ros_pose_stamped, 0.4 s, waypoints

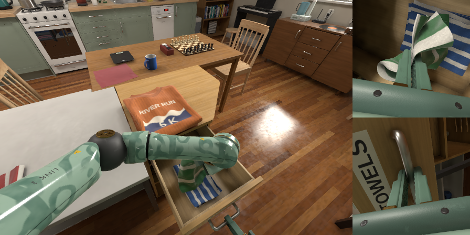R 279 -195 634, 84 42 -36, -31 -17 -93, 12. L 459 -87 761, 35 18 -92, -82 -43 -39, 4. Base. Head 0 46. Camera 185 0 1285, 70 0 -72, 0 -100 0
right_pose: {position: {x: 0.2792, y: -0.1947, z: 0.6345}, orientation: {x: -0.702, y: 0.430, z: -0.302, w: 0.481}}
right_gripper: {position: 0.0117}
left_pose: {position: {x: 0.4595, y: -0.0871, z: 0.7611}, orientation: {x: -0.838, y: 0.508, z: -0.104, w: 0.170}}
left_gripper: {position: 0.0036}
base: {forward: 0.0000, left: 0.0000, turn_left: 0.000}
head: {pan: 0.000, tilt: 0.800}

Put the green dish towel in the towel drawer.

right_pose: {position: {x: 0.2811, y: -0.1940, z: 0.6350}, orientation: {x: -0.700, y: 0.430, z: -0.303, w: 0.482}}
right_gripper: {position: 0.0061}
left_pose: {position: {x: 0.5029, y: -0.0644, z: 0.7128}, orientation: {x: -0.840, y: 0.509, z: -0.097, w: 0.160}}
left_gripper: {position: 0.0059}
